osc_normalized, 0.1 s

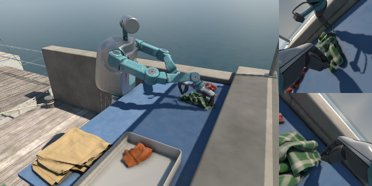R 753 -255 46, 3 -1 -100, 98 -18 3, 0, tips 14 44 124, 23 52 126, 4 50 125. L 577 -115 45, 0 0 -100, -99 14 0, 0, tips 14 -42 124, 22 -51 125, 4 -50 125. Base. Camera 595 -1519 752, -22 86 -46, 97 24 -3

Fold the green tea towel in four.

[-0.001, 0.003, 0.000, 0.000, 0.000, -0.007, 0.99, -0.002, -0.013, 0.003, 0.001, 0.009, 0.002, 0.000, 0.008, 0.005, 0.005, -0.002, 0.002, 0.000, 0.000, -0.007, 1.00, 0.000, 0.013, 0.000, 0.001, -0.013, 0.000, 0.000, -0.009, 0.001, 0.000, 0.000, 0.000]
